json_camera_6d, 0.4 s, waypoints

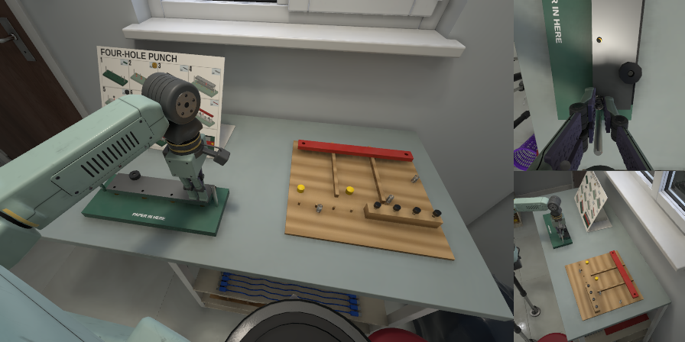R -140 49 545, 0 69 73, 16 -72 68, 10. Base. Camera 505, 0 -69 -73
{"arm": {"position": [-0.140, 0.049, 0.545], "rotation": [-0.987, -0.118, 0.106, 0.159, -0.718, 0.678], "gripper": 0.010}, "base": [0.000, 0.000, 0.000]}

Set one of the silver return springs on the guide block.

{"arm": {"position": [-0.140, 0.049, 0.544], "rotation": [-0.987, -0.116, 0.110, 0.160, -0.720, 0.676], "gripper": 0.022}, "base": [-0.001, 0.000, 0.000]}
